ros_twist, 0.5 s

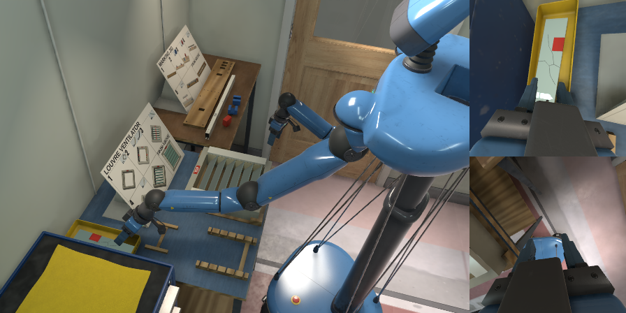R 501 -131 65, 11 5 -99, 10 -99 -4, 54. L 616 666 54, 37 47 -80, 34 -87 -35, 40. Base. Camera -147 1104 1292, 41 -58 -70, -78 -62 6

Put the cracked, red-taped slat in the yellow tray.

right_twist: {linear: {x: -0.001, y: 0.000, z: -0.001}, angular: {x: 0.00, y: 0.00, z: 0.00}}
right_gripper: {position: 0.054}
left_twist: {linear: {x: -0.105, y: -0.059, z: 0.110}, angular: {x: 0.00, y: 0.00, z: 0.00}}
left_gripper: {position: 0.040}
cmd_vel: {linear: {x: 0.000, y: 0.000}, angular: {z: 0.000}}
